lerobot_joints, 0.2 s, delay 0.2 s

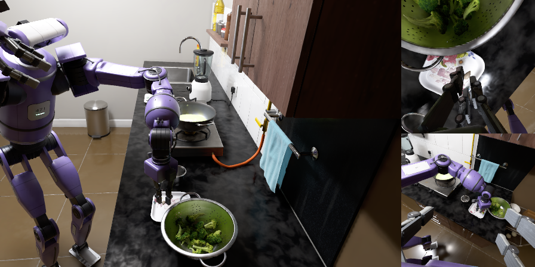R joints 93 79 -3 116 -60 88 13, 450 -110 552, 29 72 -63, 90 -43 -8, 128. L joints 111 51 -91 76 97 -74 42, 680 108 82, 0 0 -100, -10 -100 0, 8. Torso joints 434. Camera 1224 -441 777, -51 72 -48, 79 61 7
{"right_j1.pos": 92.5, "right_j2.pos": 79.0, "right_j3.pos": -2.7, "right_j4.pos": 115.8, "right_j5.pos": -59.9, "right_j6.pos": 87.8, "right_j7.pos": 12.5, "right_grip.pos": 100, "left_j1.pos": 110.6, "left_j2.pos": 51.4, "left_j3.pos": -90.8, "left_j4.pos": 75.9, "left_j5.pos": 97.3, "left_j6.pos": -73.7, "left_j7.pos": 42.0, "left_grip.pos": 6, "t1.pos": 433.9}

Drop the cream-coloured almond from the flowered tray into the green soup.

{"right_j1.pos": 92.5, "right_j2.pos": 79.0, "right_j3.pos": -2.7, "right_j4.pos": 115.8, "right_j5.pos": -60.0, "right_j6.pos": 87.8, "right_j7.pos": 12.5, "right_grip.pos": 100, "left_j1.pos": 116.5, "left_j2.pos": 61.2, "left_j3.pos": -89.4, "left_j4.pos": 85.4, "left_j5.pos": 100.4, "left_j6.pos": -76.5, "left_j7.pos": 55.9, "left_grip.pos": 6, "t1.pos": 434.2}
